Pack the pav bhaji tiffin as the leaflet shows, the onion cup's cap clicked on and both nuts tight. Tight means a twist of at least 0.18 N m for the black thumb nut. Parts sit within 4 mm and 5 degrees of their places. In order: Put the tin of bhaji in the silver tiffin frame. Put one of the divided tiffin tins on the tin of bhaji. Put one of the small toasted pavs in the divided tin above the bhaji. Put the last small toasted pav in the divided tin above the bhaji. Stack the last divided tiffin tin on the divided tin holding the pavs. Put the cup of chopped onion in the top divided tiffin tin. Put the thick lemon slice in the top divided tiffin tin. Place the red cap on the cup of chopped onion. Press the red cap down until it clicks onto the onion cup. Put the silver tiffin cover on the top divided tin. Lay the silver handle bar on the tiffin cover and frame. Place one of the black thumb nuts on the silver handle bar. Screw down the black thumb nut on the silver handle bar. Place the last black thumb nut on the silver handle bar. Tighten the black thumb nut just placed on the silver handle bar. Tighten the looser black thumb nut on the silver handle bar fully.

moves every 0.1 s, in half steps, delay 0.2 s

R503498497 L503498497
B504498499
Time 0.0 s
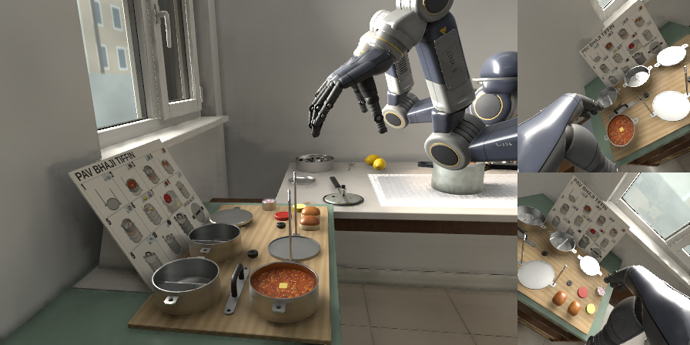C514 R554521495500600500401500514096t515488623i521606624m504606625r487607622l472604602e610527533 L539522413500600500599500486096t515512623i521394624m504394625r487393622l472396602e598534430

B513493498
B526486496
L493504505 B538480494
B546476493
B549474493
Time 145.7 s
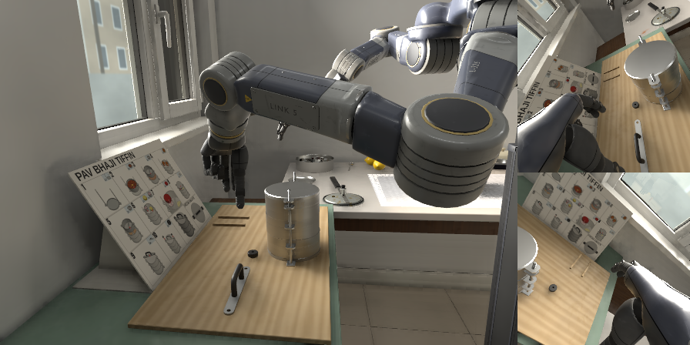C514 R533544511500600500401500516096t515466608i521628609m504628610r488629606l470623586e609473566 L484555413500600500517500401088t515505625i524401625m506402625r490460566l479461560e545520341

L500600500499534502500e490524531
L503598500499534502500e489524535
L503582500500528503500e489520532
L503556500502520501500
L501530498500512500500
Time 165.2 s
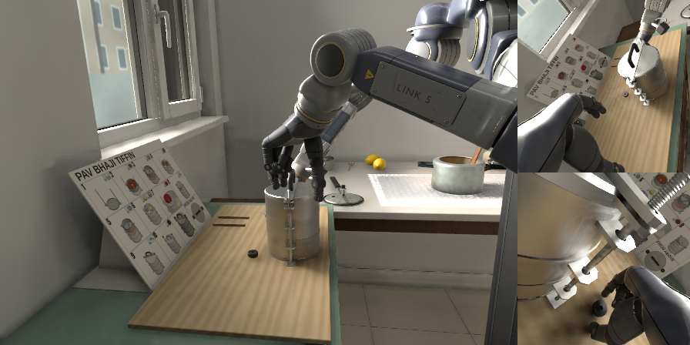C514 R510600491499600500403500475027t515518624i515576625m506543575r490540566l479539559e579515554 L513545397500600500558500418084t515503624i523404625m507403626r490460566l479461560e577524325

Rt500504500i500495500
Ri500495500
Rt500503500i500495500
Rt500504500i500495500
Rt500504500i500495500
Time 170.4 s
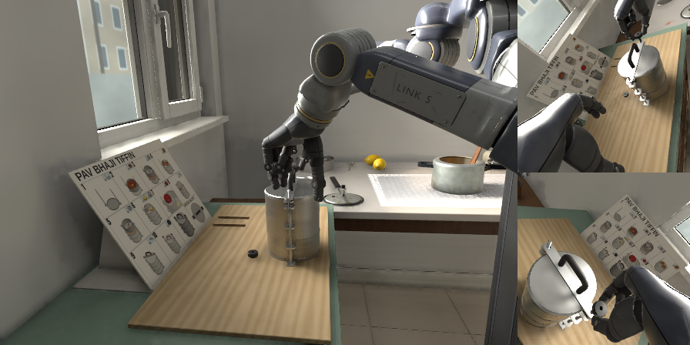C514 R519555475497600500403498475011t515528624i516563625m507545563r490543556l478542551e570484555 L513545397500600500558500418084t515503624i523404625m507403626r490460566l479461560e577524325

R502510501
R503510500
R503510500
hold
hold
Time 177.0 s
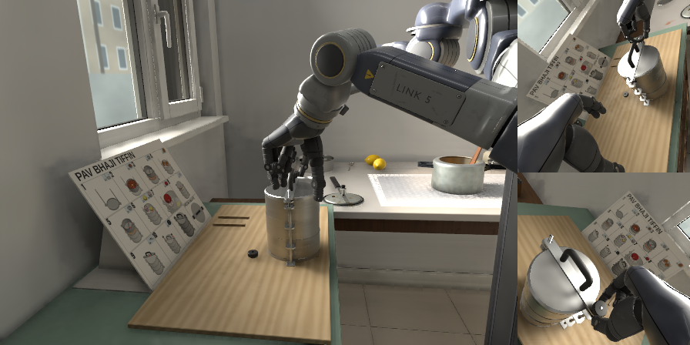C514 R519559475497600500403497475012t516527625i516563626m507545570r490542561l478541556e570487555 L513545397500600500558500418084t515503624i523404625m507403626r490460566l479461560e577524325

Rt498497500i501503500
Rt491499500i507501500
Rt485503500i513497500
Rt485507500i515493500
Rt491508499i509492499
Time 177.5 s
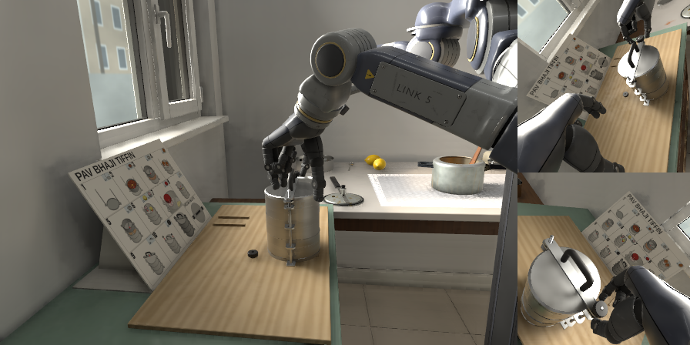C514 R519559475497600500403497475016t509524625i523566626m507545570r490542561l478541556e570488555 L513545397500600500558500418084t515503624i523404625m507403626r490460566l479461560e577524325

Rt500510499i500491498
Rt508512499i494488497
Rt510512499i493488497
Rt511508500i495491498
Rt511507499i494492497
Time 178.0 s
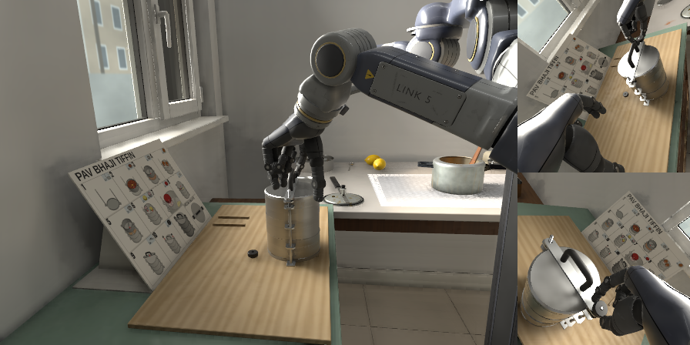C514 R519559475497600500403497475002t502534624i529557625m507545570r490542561l478541556e570488555 L513545397500600500558500418084t515503624i523404625m507403626r490460566l479461560e577524325

Rt512508498i494492496
Ri493491496
Rt512510497i493491496
Rt512511497i493490496
Rt512512496i495489496
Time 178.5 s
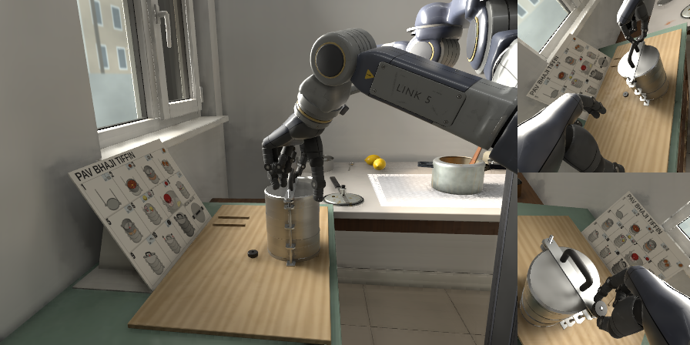C514 R519559475497600500403497475008t507530625i523561626m507545570r490542561l478541556e570487555 L513545397500600500558500418084t515503624i523404625m507403626r490460566l479461560e577524325

Rt510513496i496488496
Rt508514496
Rt503499500i498502500
Rt501496500i499505500
Rt500496499
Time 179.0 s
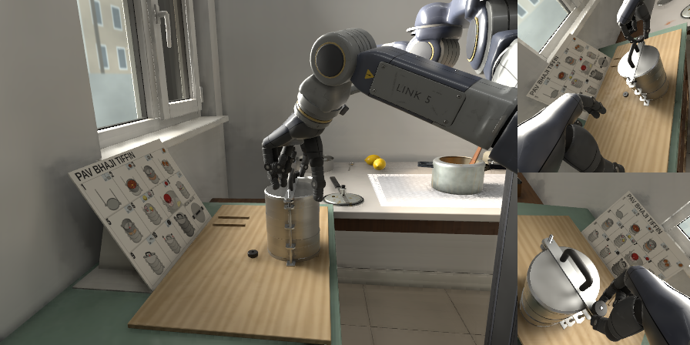C514 R519559475497600500403497475011t517528625i515563626m507545570r490542561l478541556e570487555 L513545397500600500558500418084t515503624i523404625m507403626r490460566l479461560e577524325

Rt495498499i505503499
Rt488501500i512499500
Rt484506500i515495500
Rt487508500i511492500
Rt496509500i504491499
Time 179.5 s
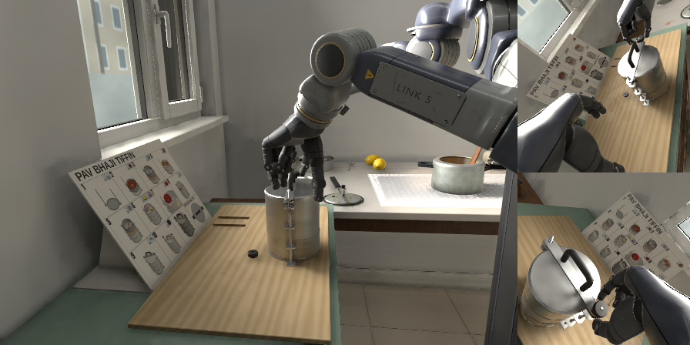C514 R519559475497600500403497475015t506525625i526565626m507545570r490542561l478541556e570488555 L513545397500600500558500418084t515503624i523404625m507403626r490460566l479461560e577524325

Rt505511499i496489498
Rt510513499i493488497
Rt511508499i494491497
hold
Rt511507499i495491497
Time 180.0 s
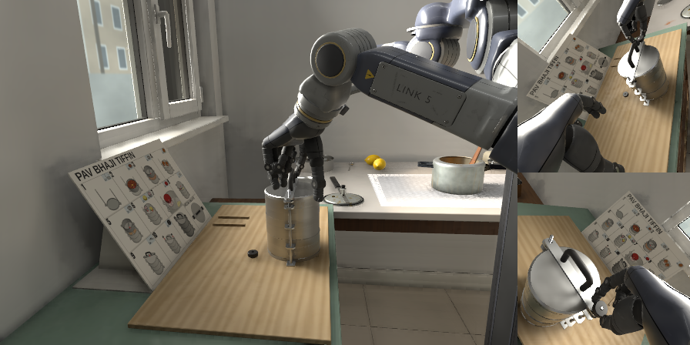C514 R519559475497600500403497475002t502534625i528557626m507545570r490542561l478541556e570488555 L513545397500600500558500418084t515503624i523404625m507403626r490460566l479461560e577524325

Rt511508498i494491496
Rt511509498i493491496
Rt511510497i493491496
Rt511511497i494490496
Rt511512496
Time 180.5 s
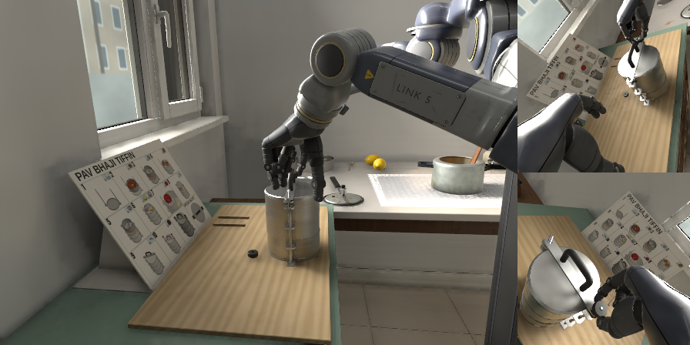C514 R519559475497600500403497475008t508529625i523561626m507545570r490542561l478541556e570488555 L513545397500600500558500418084t515503624i523404625m507403626r490460566l479461560e577524325

Ri497488496
Rt503500499i498501499
Rt501497500i499504500
Rt500496500i500505500
Rt497497500i503503500
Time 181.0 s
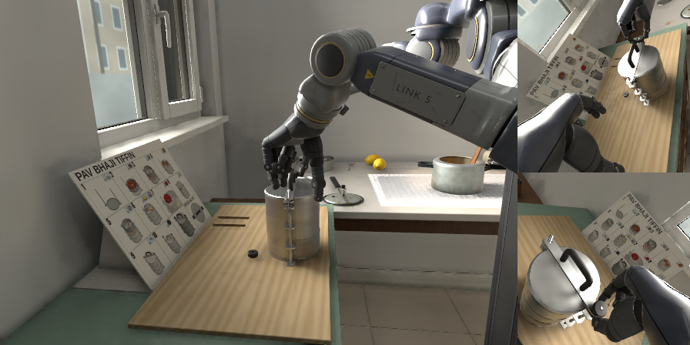C514 R519559475497600500403497475013t514526624i517564626m507545570r490542561l478541556e570488555 L513545397500600500558500418084t515503624i523404625m507403626r490460566l479461560e577524325

Rt492500500i508500500
Rt487505500i512495500
Rt488507500i512493500
Rt494508499i505492499
Rt503510499i498491498
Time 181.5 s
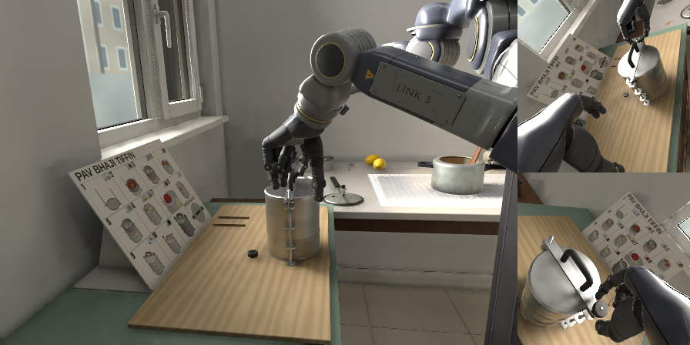C514 R519559475497600500403497475011t501528625i530563626m507545570r490542561l478541556e570488555 L513545397500600500558500418084t515503624i523404625m507403626r490460566l479461560e577524325

Rt509512499i493488497
Rt510512499i493488497
Rt511508500i495491497
hold
hold
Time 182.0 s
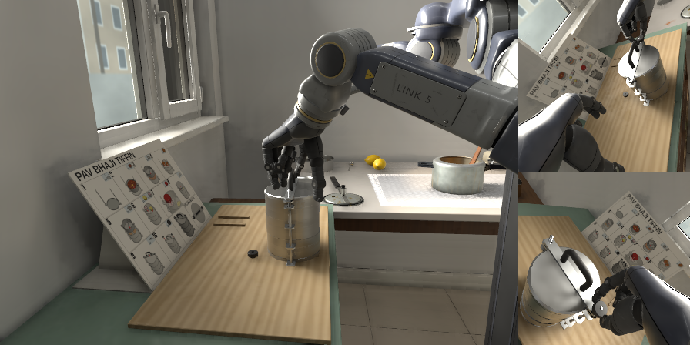C514 R519559475497600500403497475002t502534624i528558626m507545570r490542561l478541556e570487555 L513545397500600500558500418084t515503624i523404625m507403626r490460566l479461560e577524325

Rt510508499i495491497
hold
Rt510508498i495491496
hold
hold
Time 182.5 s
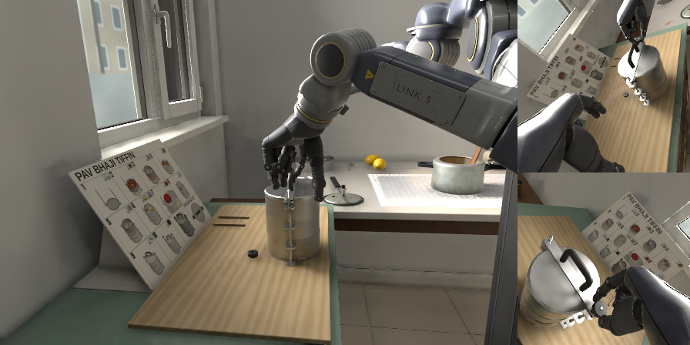C514 R519559475497600500403497475005t504532625i527559626m507545570r490542561l478541556e570487555 L513545397500600500558500418084t515503624i523404625m507403626r490460566l479461560e577524325

hold
Rt504509498i498492497
Rt499501499i501499499
Rt496497500i503503500
Rt498496500i501504500
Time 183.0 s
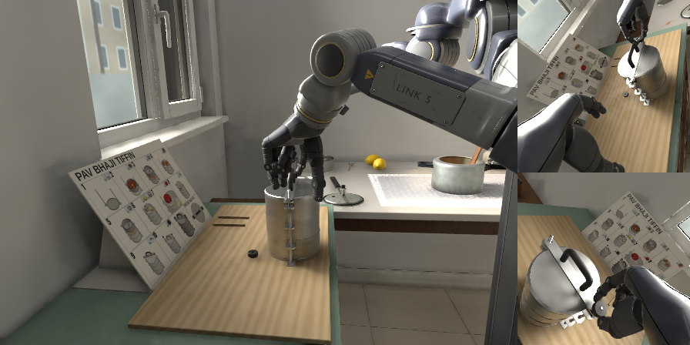C514 R519559475497600500403497475006t504531624i527560625m507545570r490542561l478541556e570488555 L513545397500600500558500418084t515503624i523404625m507403626r490460566l479461560e577524325

Rt503495500i496506500
Rt510495500i491505500
Rt512496500i489504500
Rt499501500i501500500
Rt501501500i498502500m500499503r500499501l500500501
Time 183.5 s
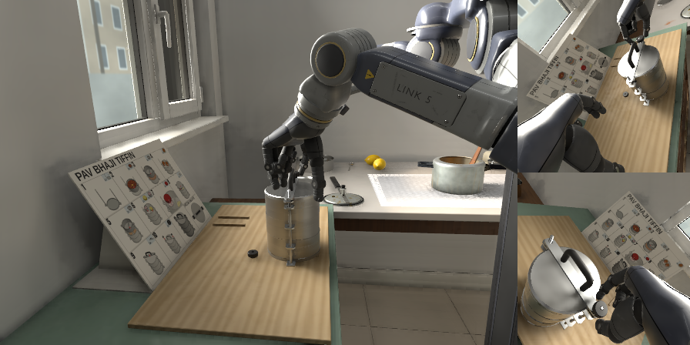C514 R519559475497600500403497475016t511525624i520567625m507545570r490542561l478541556e570488555 L513545397500600500558500418084t515503624i523404625m507403626r490460566l479461560e577524325

Rt503500500i497502500m500499504r500498504l500500502
hold
Rt503506500i496497500r500499503l501499503
Rt501505500
Rt501500500i499495500
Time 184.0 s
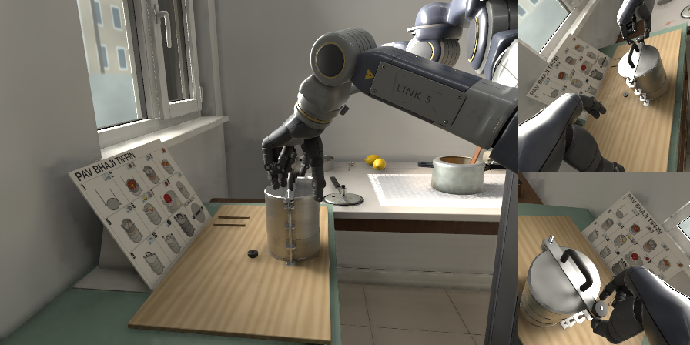C514 R519559475497600500403497475015t515526624i516568626m507544574r490540565l478540558e570488555 L513545397500600500558500418084t515503624i523404625m507403626r490460566l479461560e577524325

Ri500495500
Ri500497500
Rt500507499i500496499l500500499
Rt501510498i501495498m500500497r500500497l500500497
Rt500509499i500497499
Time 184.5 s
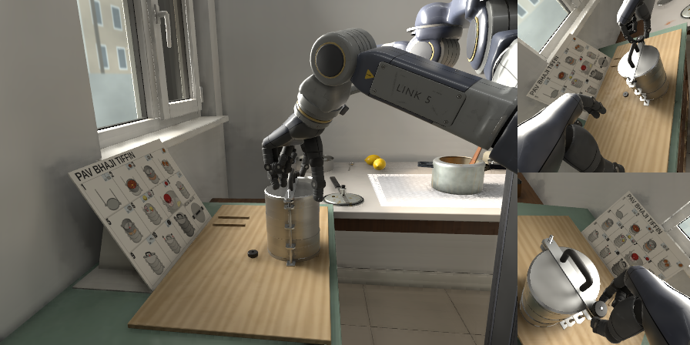C514 R519559475497600500403497475014t515525625i515564626m507544574r490540566l479539560e570488555 L513545397500600500558500418084t515503624i523404625m507403626r490460566l479461560e577524325

Ri501495499m500500497r500500497l500500497
Rm500500497r500500497l500500498
Rm500500497l500501498
Rt501507498m500500497r499501498l500501498
Rr499501498
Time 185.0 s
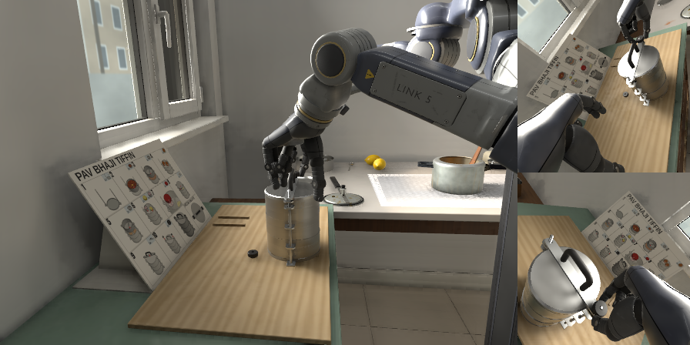C514 R519559475497600500403497475012t514527625i515564626m507544569r491540561l478540555e570488555 L513545397500600500558500418084t515503624i523404625m507403626r490460566l479461560e577524325

Rt501508498i501494498m500500498l500500499
Rr500501499
Rr500501499l501500499
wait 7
Rt501506498m500500501r500500501l500500501
Rt500496500i500504500m500500502r500500502l500500502
Rt498495500i502505500m500500503r500499503
Rt493498500i507503500m500500503l501499502
Rt487503500i512498500m500500503r500500502l501499502
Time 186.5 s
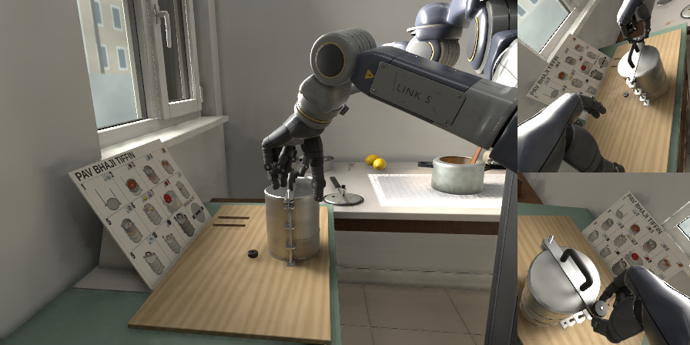C514 R519559475497600500403497475014t514525624i516566625m507544568r490542560l478541555e570488555 L513545397500600500558500418084t515503624i523404625m507403626r490460566l479461560e577524325

Rt485507500i513493500r500500502
Rt490508500i509492500m500500502l500500501
Rt499509500i502491499l500500501
Rt507512500i495489498r500500501
Rt511512499i493488497m500500501
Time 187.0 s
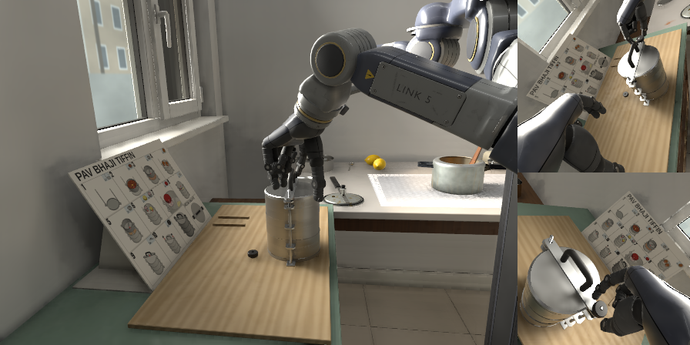C514 R519559475497600500403497475007t498530625i531561625m507544571r490541563l479540557e570488555 L513545397500600500558500418084t515503624i523404625m507403626r490460566l479461560e577524325

Rt511507500i494492498r500500501l500500501
Rt511506499i495492497
Rt511506499i494492496r500500501
Rt512507498i494492496
Ri493492496
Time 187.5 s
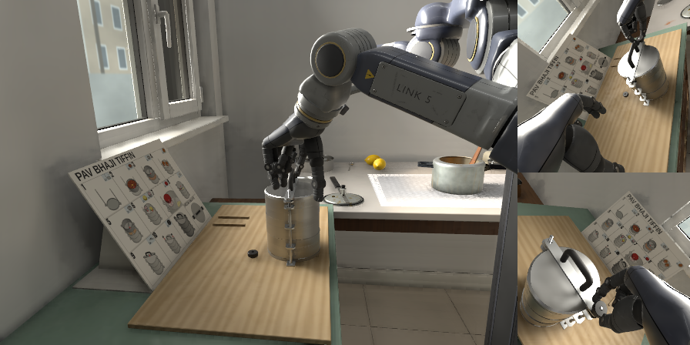C514 R519559475497600500403497475003t503533625i527558626m507544573r490541565l478540558e570488555 L513545397500600500558500418084t515503624i523404625m507403626r490460566l479461560e577524325

Rt512509497i493491496m500500501
Rt512511497i494490496
Rt512512496i496489496
hold
Rt504499500i498502500
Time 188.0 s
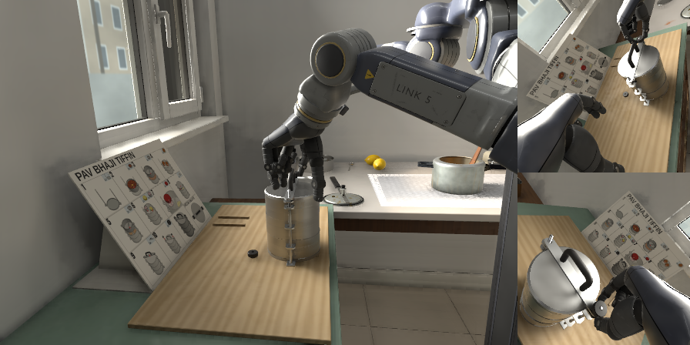C514 R519559475497600500403497475010t511528625i518562625m507544573r490541565l478540558e570488555 L513545397500600500558500418084t515503624i523404625m507403626r490460566l479461560e577524325

Rt502496500i499505500
Rt501495500i499506500
Rt496497500i504503500
Rt489501500i511499500
Rt484506500i515494500
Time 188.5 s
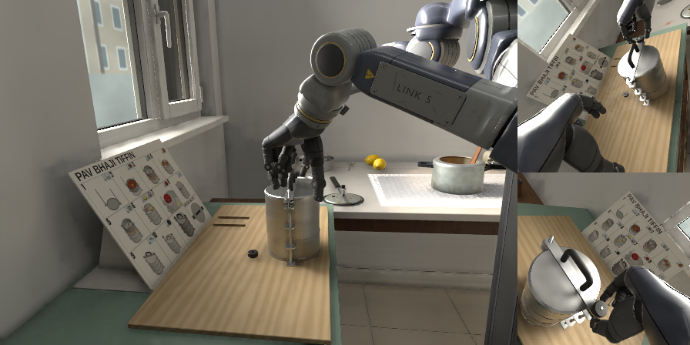C514 R519559475497600500403497475018t515523625i516568625m507544573r490541565l478540558e570488555 L513545397500600500558500418084t515503624i523404625m507403626r490460566l479461560e577524325

R502500501t486508500i513492500
Rt494509499i505492499e497494497
Rt504511499i497490498
Rt510513499i493488497
Rt511507500
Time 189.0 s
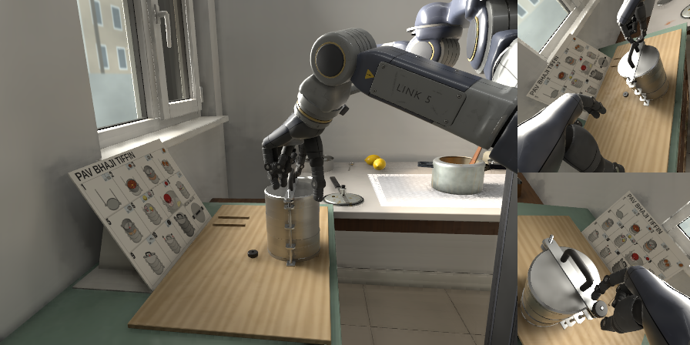C514 R519559475497600500403497475002t500534624i530558625m507544573r490541565l478540558e570487555 L513545397500600500558500418084t515503624i523404625m507403626r490460566l479461560e577524325

Ri495492497
Rt510506499i494492497
Rt511507498i493493496
Rt512507498i493492496
Rt513509497i494492496
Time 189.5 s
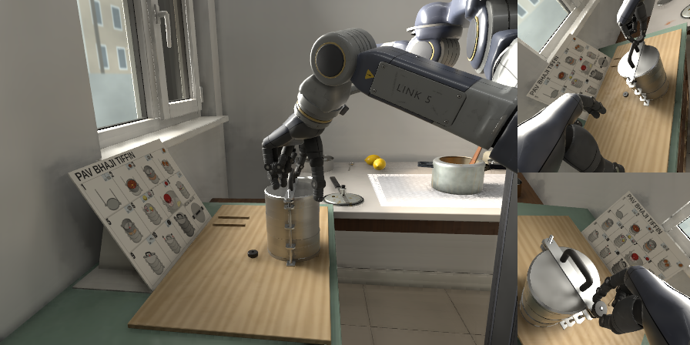C514 R519559475497600500403497475004t503532625i526559626m507544573r490541565l478540558e570487555 L513545397500600500558500418084t515503624i523404625m507403626r490460566l479461560e577524325

Rt513510497i495491496
Ri495490496
Rt510513496
Rt505499500i497502500
Rt503497500i498504500
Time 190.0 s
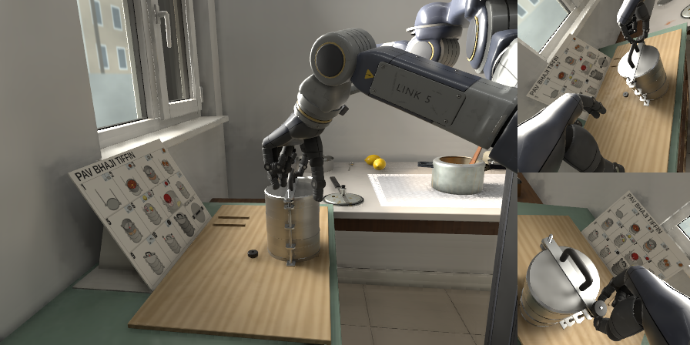C514 R519559476497600500403497475010t513528625i516563625m507544573r490541565l478540558e570487555 L513545397500600500558500418084t515503624i523404625m507403626r490460566l479461560e577524325

Rt503495500i499506500
Rt499497500i501504500
Rt492499500i508501500
Rt485504500i514496500
Rt484508500i515492500
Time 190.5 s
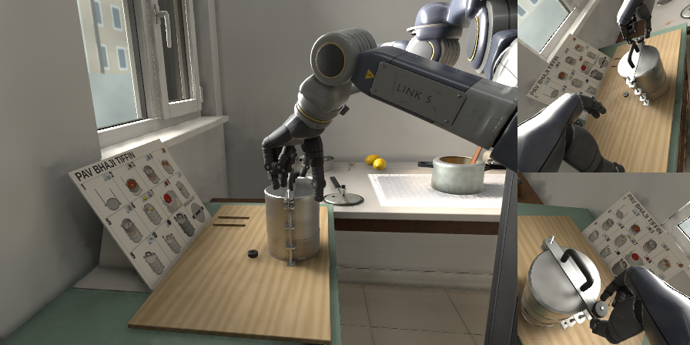C514 R519559475497600500403497475018t513523625i518568625m507544573r490541565l478540558e570487555 L513545397500600500558500418084t515503624i523404625m507403626r490460566l479461560e577524325

Rt491509500i509492500
Rt500510499i500491499
Rt509512499i494488497
Rt510512498i492488496
Rt510506500i494492498
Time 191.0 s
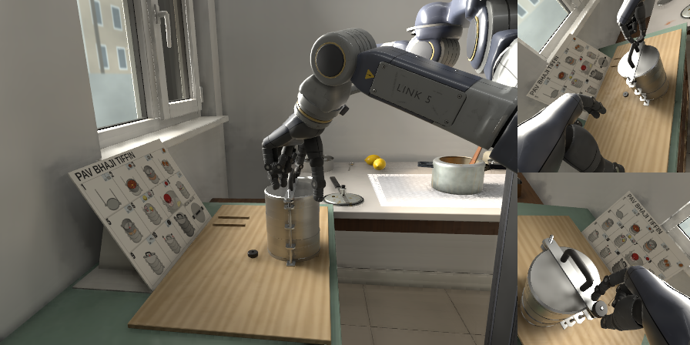C514 R519559475497600500403497475001t500535625i530557625m507544573r490541565l478540558e570487555 L513545397500600500558500418084t515503624i523404625m507403626r490460566l479461560e577524325

Rt511506499i495492497
Ri495492497
Rt512507498i494492496
Rt512508498i493492496
Rt513509497i493492496
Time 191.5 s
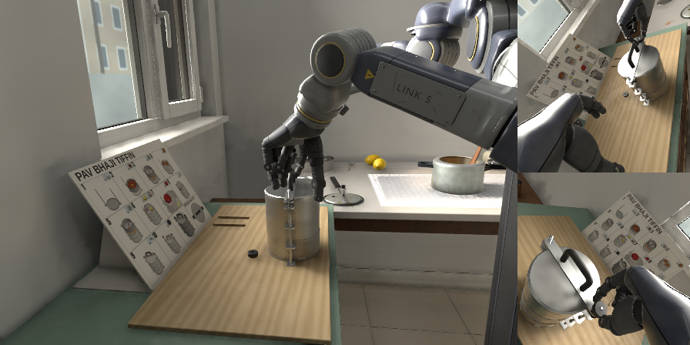C514 R519559475497600500403497475005t504531625i526559626m507544573r490541565l478540558e570487555 L513545397500600500558500418084t515503624i523404625m507403626r490460566l479461560e577524325

Rt512511496i494490496
Rt511513496
Ri499489496
Rt503498500i498503500
Rt502495500i499506500
